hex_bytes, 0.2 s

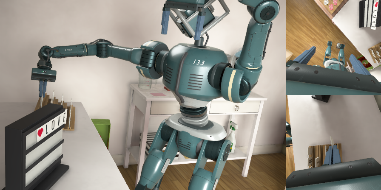R -425 470 1456, 9 86 -49, -94 -9 -32, 2. L 128 81 1025, 0 100 0, -79 0 61, 110. Base. Camera 637, 3 28 96, 99 -11 0

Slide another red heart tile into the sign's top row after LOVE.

95179B8487BD802390FFD800800800800800800000800800800
